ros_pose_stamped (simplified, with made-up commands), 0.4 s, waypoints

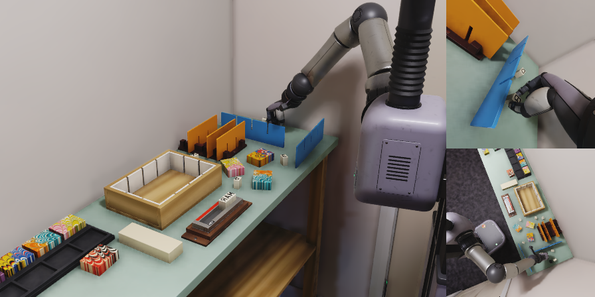R 416 -510 35, 0 0 -100, 86 -51 0, 5, tips 13 26 104, 14 50 105, 6 37 56, -9 34 50. Base. Camera 86 1042 734, 28 -85 -44, -95 -31 -1
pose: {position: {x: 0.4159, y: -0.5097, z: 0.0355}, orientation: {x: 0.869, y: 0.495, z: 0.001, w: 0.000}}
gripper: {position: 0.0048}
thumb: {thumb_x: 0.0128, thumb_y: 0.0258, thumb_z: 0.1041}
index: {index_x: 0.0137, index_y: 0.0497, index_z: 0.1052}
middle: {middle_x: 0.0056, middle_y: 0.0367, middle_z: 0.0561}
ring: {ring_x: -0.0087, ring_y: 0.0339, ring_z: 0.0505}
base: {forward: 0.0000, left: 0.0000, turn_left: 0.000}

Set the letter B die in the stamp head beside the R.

pose: {position: {x: 0.3905, y: -0.5332, z: 0.0410}, orientation: {x: 0.876, y: 0.483, z: 0.002, w: -0.001}}
gripper: {position: 0.0000}
thumb: {thumb_x: 0.0137, thumb_y: 0.0359, thumb_z: 0.1012}
index: {index_x: 0.0153, index_y: 0.0401, index_z: 0.1019}
middle: {middle_x: 0.0057, middle_y: 0.0372, middle_z: 0.0535}
ring: {ring_x: -0.0087, ring_y: 0.0353, ring_z: 0.0479}
base: {forward: 0.0000, left: 0.0000, turn_left: 0.001}
